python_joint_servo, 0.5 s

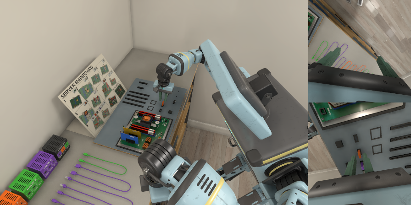R joints 103 96 -74 124 -89 89 -32, 352 -463 65, 0 0 -100, 87 -49 0, 21. L joints 155 33 -103 83 119 -101 50, 526 199 299, 0 0 -100, 0 100 0, 110. Torso joints 378. Base. Camera 585 462 947, -14 -71 -69, -98 18 0
right.servo_j([1.798, 1.667, -1.291, 2.170, -1.549, 1.554, -0.552])
right.gripper.move(0.021)
left.servo_j([2.702, 0.581, -1.789, 1.457, 2.069, -1.763, 0.867])
left.gripper.move(0.110)
torso.move(0.378)
base.move(0.000, 0.000, 0.000)

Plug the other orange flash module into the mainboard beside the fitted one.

right.servo_j([1.780, 1.665, -1.305, 2.170, -1.567, 1.527, -0.550])
